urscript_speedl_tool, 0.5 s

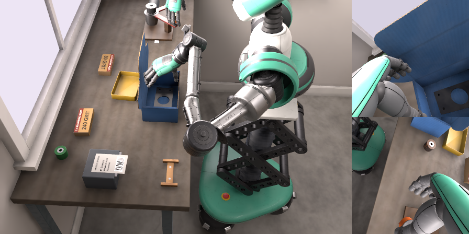R 32 891 1449, 22 90 38, -33 43 -84, 78, tips 15 0 125, 21 93 126, 4 94 125, -12 94 122, -28 95 107. L -44 852 950, -3 99 12, 100 3 7, 87, tips 15 4 125, 21 -97 125, 4 -97 126, -13 -98 122, -28 -97 106. Base. Camera 1905, 1 75 66, 100 -1 0

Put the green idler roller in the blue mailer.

speedl(in_tool([-0.123, 0.128, -0.049, -0.38, 0.21, 0.55]), a=5) # right
rq_move(47) # right
set_thumb([0.000, 0.000, 0.000]) # right
set_index([0.000, 0.000, 0.000]) # right
set_middle([0.000, 0.000, 0.000]) # right
set_ring([0.000, 0.000, 0.000]) # right
set_little([0.000, 0.000, 0.000]) # right
speedl(in_tool([-0.161, -0.118, -0.087, 0.12, 0.04, -0.31]), a=5) # left
rq_move(26) # left
set_thumb([0.000, 0.000, 0.000]) # left
set_index([0.000, 0.000, 0.000]) # left
set_middle([0.000, 0.000, 0.000]) # left
set_ring([0.000, 0.000, 0.000]) # left
set_little([0.000, 0.000, 0.000]) # left
set_base([0.000, 0.000, 0.000])
